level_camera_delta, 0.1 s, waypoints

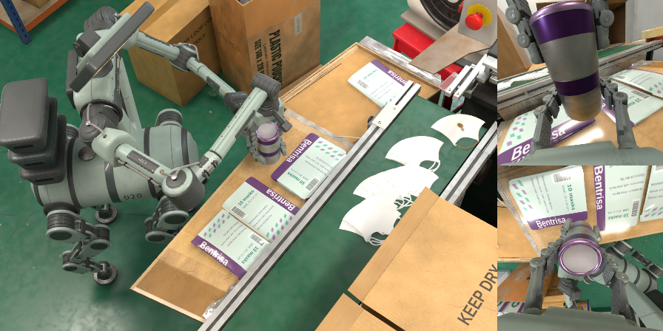R -87 1513 1151, -5 99 10, -89 0 -45, 68. L -79 1587 1135, 44 0 -90, -90 0 -44, 62. Camera 2360, -8 82 57, 100 9 0

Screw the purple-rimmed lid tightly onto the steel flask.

R501502498500503499491 L501499501500498500533
